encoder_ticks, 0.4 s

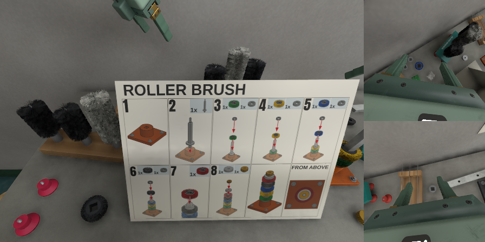R joints 113 68 -90 66 -106 67 -21, 681 -557 148, 64 1 -77, 1 -100 0, 63. L joints 130 21 -97 65 -94 80 -22, 702 72 266, 40 -38 -83, -69 -72 0, 84. Torso joints 183. Base. Head 0 46. Camera 221 1 415, 70 0 -72, 0 -100 0
3332,2822,1022,2801,839,2807,1810,63,3524,2287,945,2786,979,2954,1799,84,183,0,0,2048,2049,2569

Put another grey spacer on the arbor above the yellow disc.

3332,2822,1022,2801,839,2807,1810,63,3524,2287,945,2786,978,2953,1799,84,183,3,8,2048,2048,2569
